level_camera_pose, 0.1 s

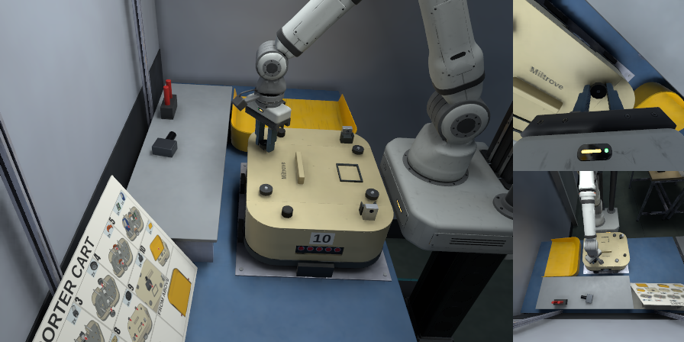R 56 610 866, 0 100 0, -68 0 73, 29. Base. Camera 769, 4 63 78, 100 -6 0
R514653466500600500432500573029 B500500500

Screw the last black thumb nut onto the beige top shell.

R514653466500600500476500597000
